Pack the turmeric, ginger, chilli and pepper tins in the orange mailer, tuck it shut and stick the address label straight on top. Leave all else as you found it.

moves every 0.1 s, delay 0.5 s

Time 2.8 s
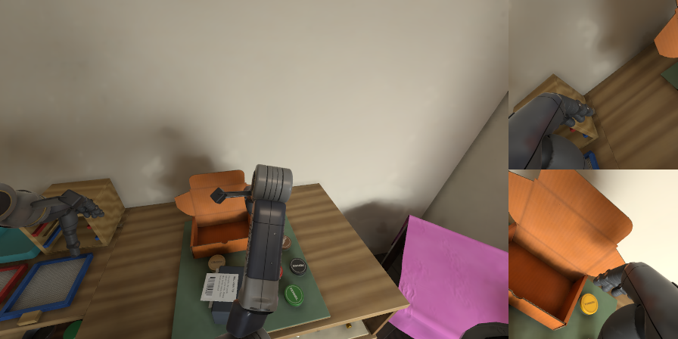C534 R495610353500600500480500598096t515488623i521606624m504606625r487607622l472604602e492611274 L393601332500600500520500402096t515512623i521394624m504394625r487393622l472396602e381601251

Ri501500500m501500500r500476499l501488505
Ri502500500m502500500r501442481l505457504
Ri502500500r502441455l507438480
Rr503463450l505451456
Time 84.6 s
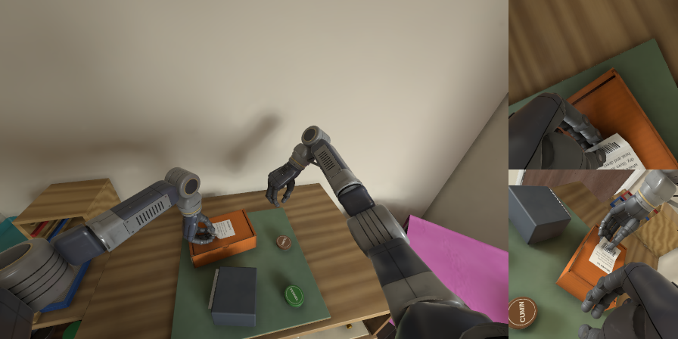C534 R519619378499600500407500463013t515533624i524560625m506561625r490540567l479539559e562587321 L459637361558577528569436533000t515460624i521449625m505447624r488452622l472451609e405581292

Lt500505500i500488500m500491501l500490500
Li500488500m499491501r500491500
Lt500501500i500492500m499491502l500495500
Li500495501m499490503
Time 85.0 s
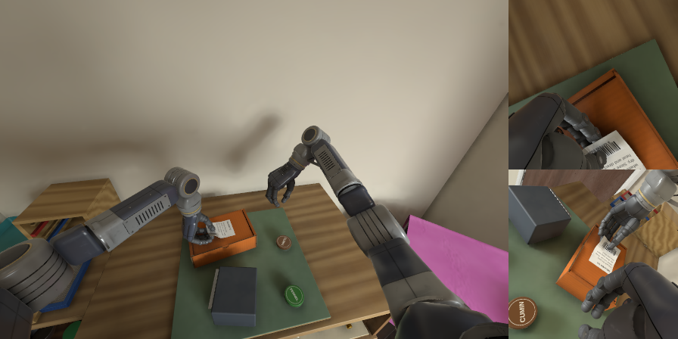C534 R519619378499600500407500463013t515533624i524560625m506561625r490540567l479539559e562587321 L459637361558577527569436533001t515463624i521447625m505445624r488450622l472449609e404581292

L499501498
R498500498 L498501498i500498502m499491503
R484503495 L493501496m500491503
R467506491 L488500493i500499501
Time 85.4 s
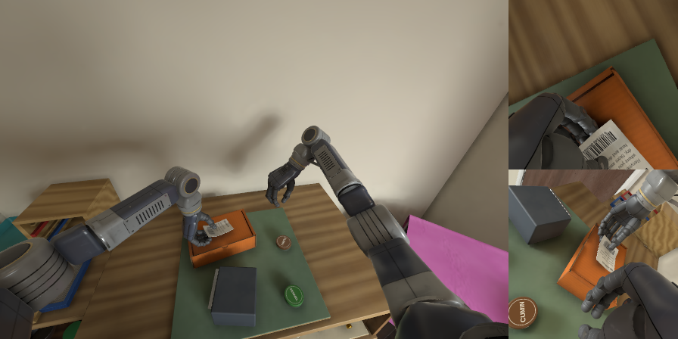C534 R519619379499600500407500463013t515533624i524560625m506561625r490540567l479539559e562587321 L459636361558577527569436533015t515468624i521436624m504441623r488438622l472438609e405581293

R458507489500500499500 L484499491i500500501m500492503
R457508488 L482497491e487498491
R457508488 L483488491i500502500e487493492
R458508488 L486479492i500502500e488490493
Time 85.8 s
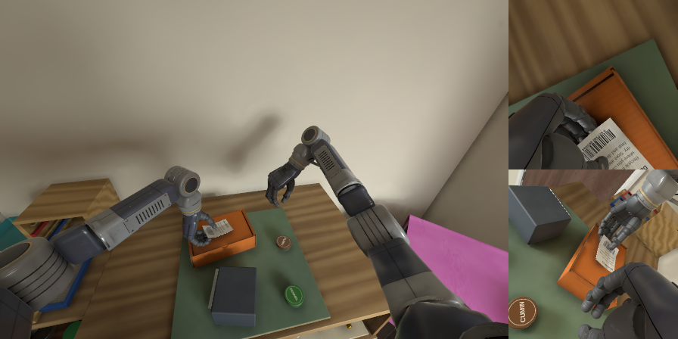C534 R518619379499600500407500463013t515533624i524560625m506561625r490540567l479539559e562588321 L459636361558577528569436533018t515469624i521434625m504438624r488436622l472434609e404581293

R459508488 L485475488i500502499m500505498
R460508489 L482475482i500502499m500507498
R459508489 L477479475m500507498
R459509489e478498499 L473484469
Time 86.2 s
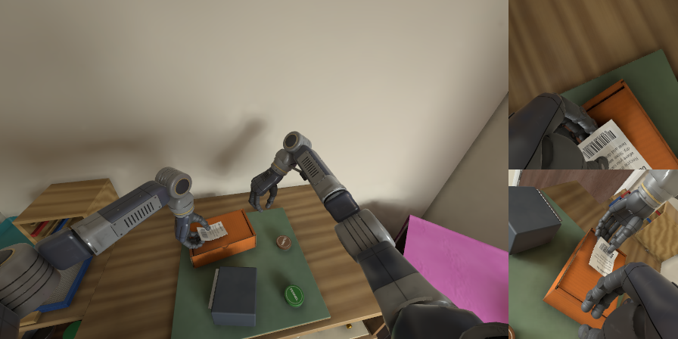C534 R505622375500600500407500463013t515533624i524560625m506561625r490540567l479539559e555592321 L454635359558577527569436533020t515469624i521434626m504434626r488436622l472434609e400581289

R465511490 L472486467i500501500
R474513492 L472487467e476496469
R486516495 L473487467e478495468
R496518498 L474487468e481497468
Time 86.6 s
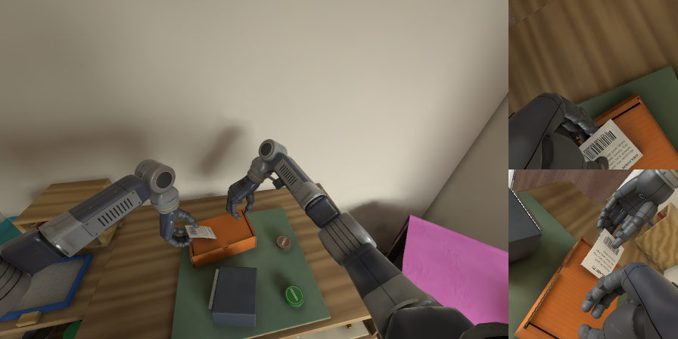C534 R484627370501600500407500463013t515533624i524560625m506561625r490540567l479539559e546594321 L446625353558577528569436533019t515469624i521437625m504434626r488436622l472434609e393577284

R501515499 L484492480i501500500
R502511499 L496497493
hold
L502500500i500499500
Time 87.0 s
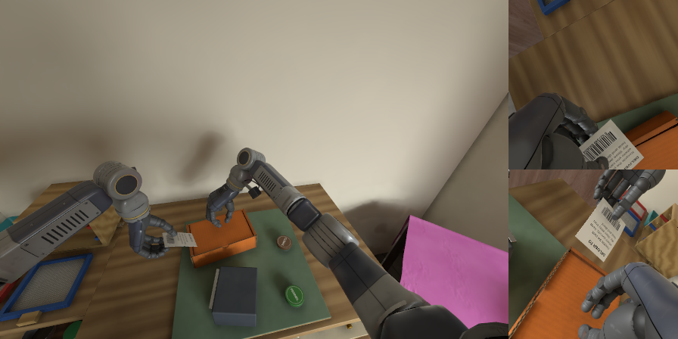C534 R469632366501600500407501463013t515533624i524560625m506561625r490540567l479539559e538594320 L434619340558576528569435533017t515469624i521438625m504437625r488436622l472434609e382576271

R502503499
hold
Li499500500
Rm500500501
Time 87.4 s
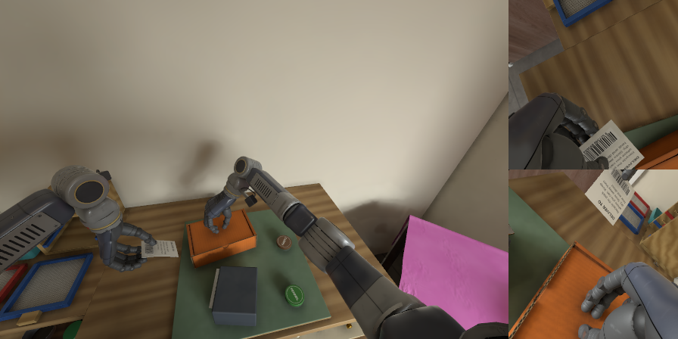C534 R467638366500600500407500463013t515533624i524560625m506561625r490540567l479539559e537596319 L426615331558576528569435533016t515469624i522438625m504437625r488436622l472434609e376575262

L501499500
L502499501
hold
hold
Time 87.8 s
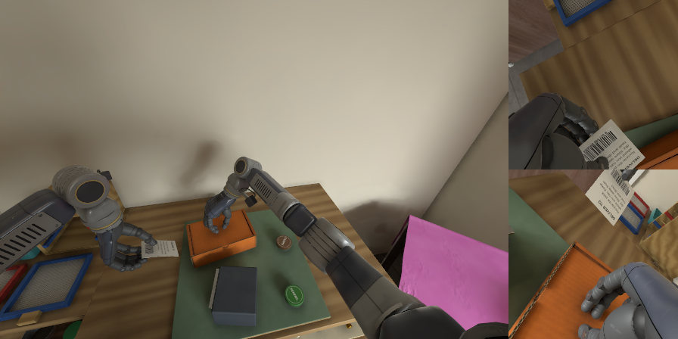C534 R467638366500600500407500463013t515533624i524560625m506561625r490540567l479539559e537596319 L427616331558577528569436533017t515469624i522437625m504437625r488436622l472434609e376575262

L501500500
hold
R504498500 L502500500t500496500m500505500r500505500l500505500
R506488501m500501501 L503500501
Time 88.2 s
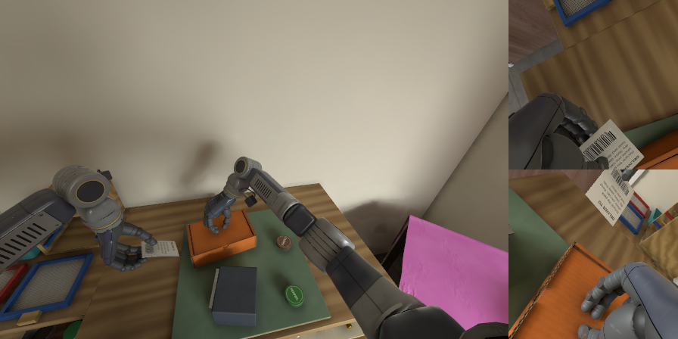C534 R467638366500600500407500463013t515533624i524560625m506560625r490540567l479539559e537596319 L427615331558577528569436533017t515469624i521437625m504437625r488436622l472434609e377575262

R512480503 L505500503t500496500m500505500r500506500l500505500
R520480506 L506499502t500496500m500505500r500506500l500506500
R528484509m500500499 L506499502m500505500r500506500l500505500
R533488511 L506500503t500496500m500505500r500506500l500506500
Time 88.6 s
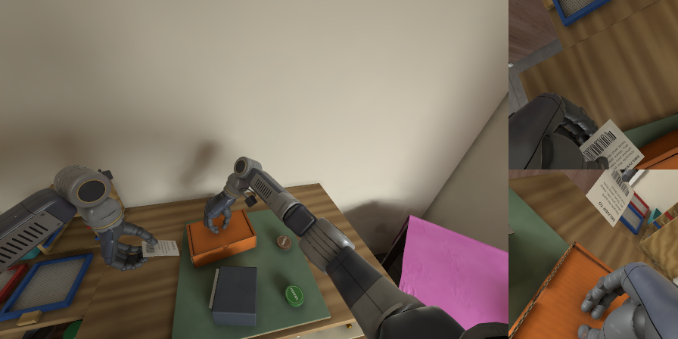C534 R467638366500600500407500463013t515533624i524560625m506560625r490540567l479539559e537596319 L427616332558577528569436533017t515469624i521437625m504437625r488436622l472434609e377575263

R537491512 L511501508t500496500m500505500
R538491513 L520502516500501500500t500496500
R530493510 L528503523500502500500t500496500
R515496504 L532504527t500498499i500502500m500501499e523495533
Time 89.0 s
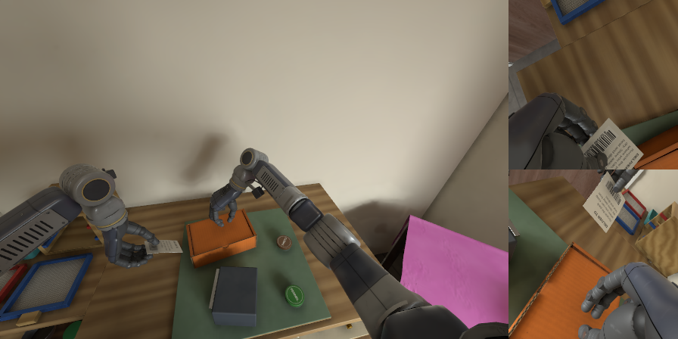C534 R473631368500600500407500463013t515533624i524560625m506561626r490540567l479539559e540594320 L429616332558577527569436533008t515464624i521437625m504444625r488444622l472442609e377575264

R504499500 L533504528500502500500t500496498i500503499r500499500
L533503527501502500500t500498498
L532503527501502500500t500496499i500503499m500503499r500501500l501501500
L533503527t500496499
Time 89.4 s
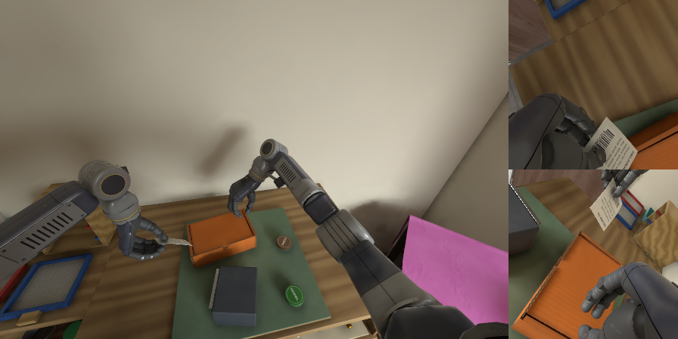C534 R489627374500600500407500463013t515533624i524560625m506561625r490540567l479539559e546592322 L435617338559576527569436532001t515459624i521437625m504449626r488449622l472447609e381575270

L533504527501502500500t500494499i500503500m501503499e535496527
L533504528t500493498m501503499e537493525
L526502522501501500500t500492497i500504499
L513501509t500494498
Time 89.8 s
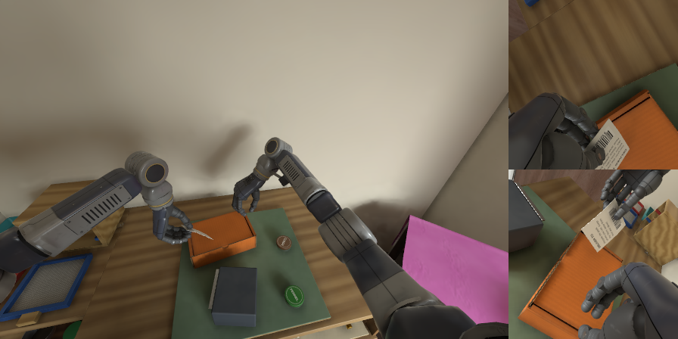C534 R490627375500600500407500463013t515533624i524560625m506561625r490540567l479539559e548591322 L449619351559577525570436530000t515458623i521439625m504449625r488448622l472447609e391574283

Lt500496498i500502499
L499499498500500500500m500504498
Lt500495498
hold
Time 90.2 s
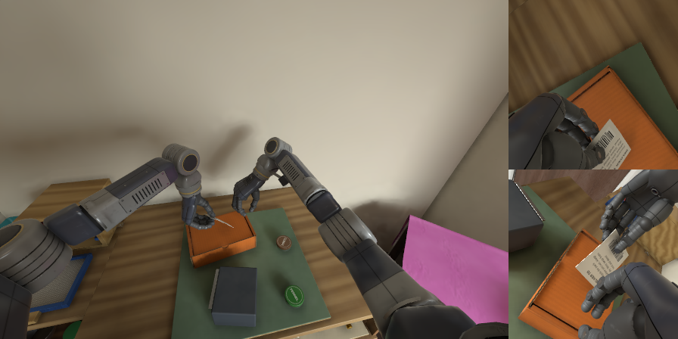C534 R490627375500600500407500463013t515533624i524560625m506561625r490540567l479539559e547591322 L463621364560577523571436528000t516457624i521440625m504450626r488450622l473448609e406572295

hold
hold
L499499498
hold
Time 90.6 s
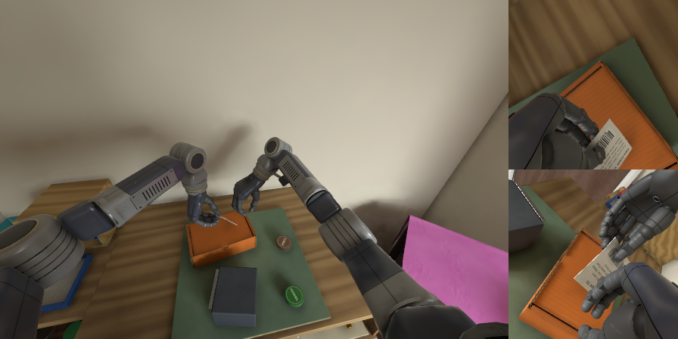C534 R490627375500600500407500463013t515533624i524560625m506561625r490540567l479539559e548591322 L465621365560577523571436528000t516457623i521440625m504450625r488450622l473448609e410572297

R500499498
hold
L500500499
L500500499501500501500
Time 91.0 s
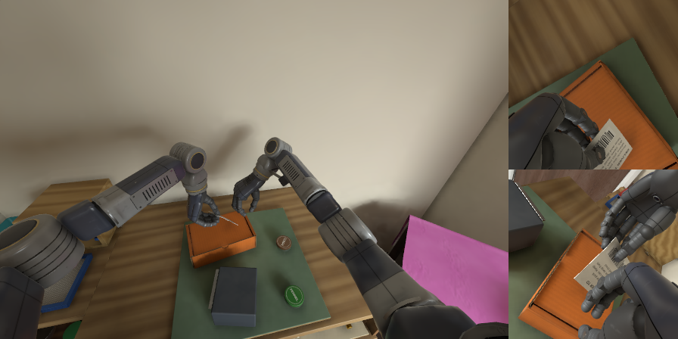C534 R490627375500600500407500463013t515533624i524560625m506561625r490540567l479539559e547591322 L465621365560577523571436528000t516457623i521440625m504450625r488450622l473448609e410572297

L501500498506503503500
L502501496511507507500
L501501495513508509500
L502501496514508509500
L502502497514508508500
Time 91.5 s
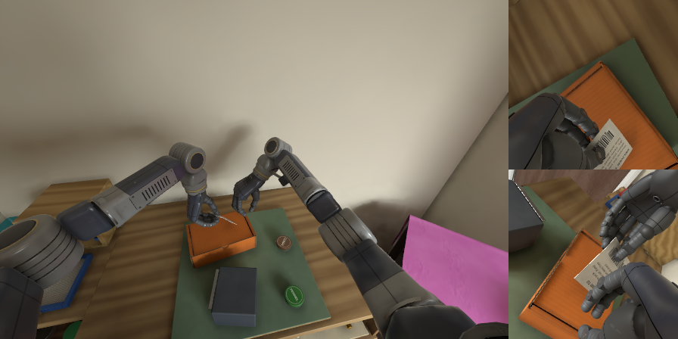C534 R490627375500600500407500463013t515533624i524560625m506561625r490540567l479539559e547591322 L465621365560577523571436528000t516457623i521440625m504450625r488450622l473448609e410572297

L502503497513508508500e493498496
L501503497512507508500t499496499
L501504497511506507500
L501508497507504504500
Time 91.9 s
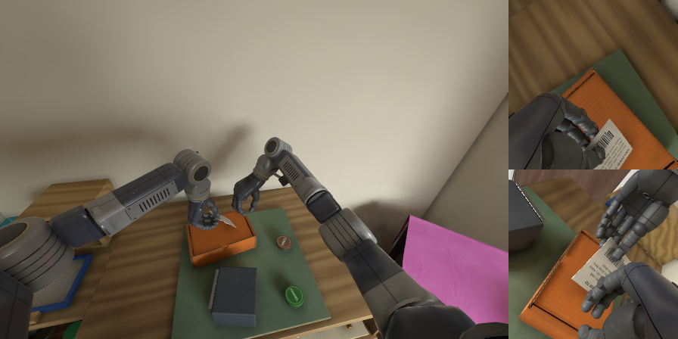C534 R490627375500600500407500463013t515533624i524560625m506561625r490540567l479539559e547591322 L465622364555578529579440513000t516457623i521440625m504450625r488450622l473448609e407572296

L500511497
L497511497
L496509498e499503499
L496509497e497501498
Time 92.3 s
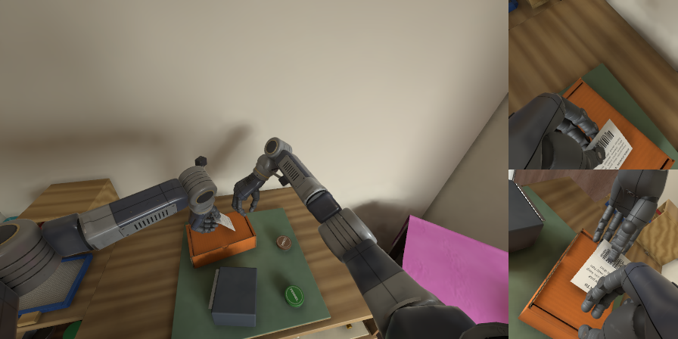C534 R490627375500600500407500463013t515533624i524560625m506561625r490540567l479539559e547591322 L466623364549578539586450492000t516457623i521440625m504450625r488450622l473448609e404571294

L495509497
L496509497
L496509497
L496509497
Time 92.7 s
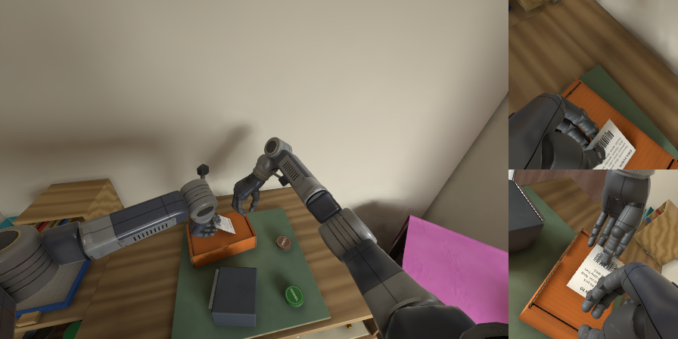C534 R490627375500600500407500463013t515533624i524560625m506561625r490540567l479539559e547591322 L465628363548577542588454486000t516457624i521440625m504450625r488450622l473448609e403573293

L497509498
L499506498
hold
hold
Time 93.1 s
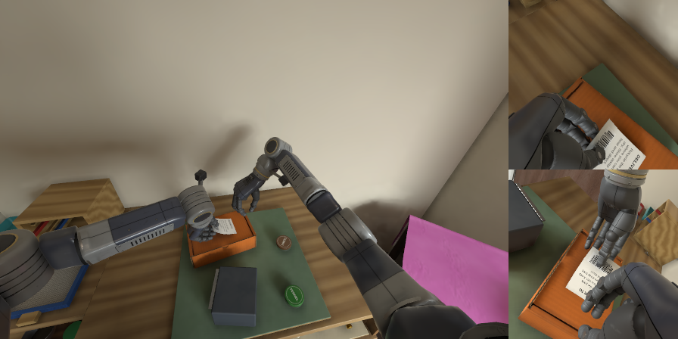C534 R490627375500600500407500463013t515533624i524560625m506561625r490540567l479539559e547591322 L463631363548577542587454486000t516457624i521440625m504450625r488450622l473448609e401574292

R488504495499500501500e494498500 L500499499
R475508492499500503500e488500500
R470510491499500503500
R472510491499500503500 Lm501505498
